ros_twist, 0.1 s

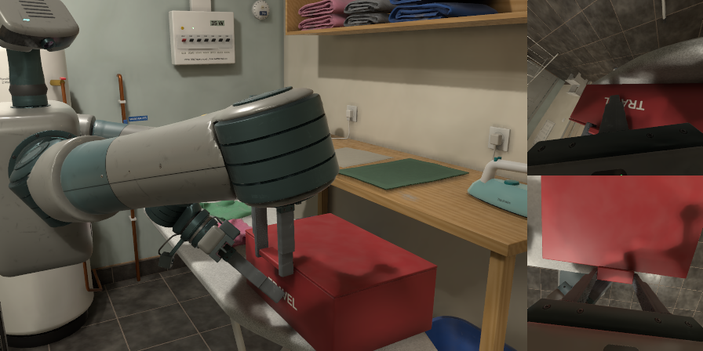R 407 -318 1007, 3 0 -100, 0 -100 0, 80. L 408 -324 939, 58 -53 -62, 36 85 -40, 0. Base. Camera 37 -1008 1369, 44 86 -25, 89 -46 -2

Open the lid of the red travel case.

right_twist: {linear: {x: 0.000, y: 0.000, z: 0.011}, angular: {x: 0.00, y: 0.00, z: 0.00}}
right_gripper: {position: 0.070}
left_twist: {linear: {x: 0.000, y: 0.000, z: 0.000}, angular: {x: 0.00, y: 0.00, z: 0.00}}
left_gripper: {position: 0.000}
cmd_vel: {linear: {x: 0.000, y: 0.000}, angular: {z: 0.00}}
